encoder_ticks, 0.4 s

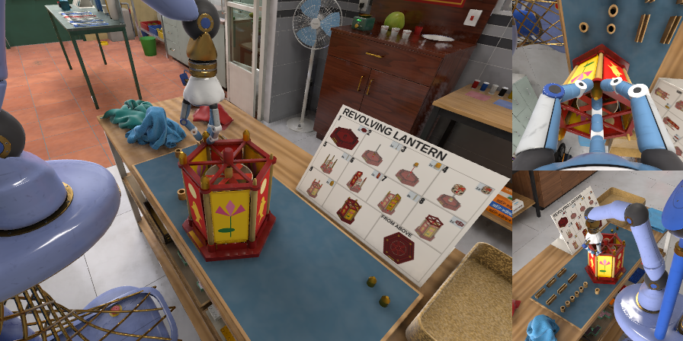R joints -14 16 -26 111 5 58 13, 447 -63 1046, -6 -3 -100, 89 -46 -4, 17, tips 0 -16 145, 12 6 145, -18 9 146. Torso joints 579. Base. Camera 187 -594 1396, 49 61 -62, 80 -60 4
1883,2234,1753,3307,2109,2707,2200,17,0,-16,145,12,6,145,-18,9,146,579,0,0,2048

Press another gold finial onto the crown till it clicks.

1882,2227,1752,3299,2105,2722,2203,26,0,-21,146,18,10,146,-19,10,146,579,0,0,2048
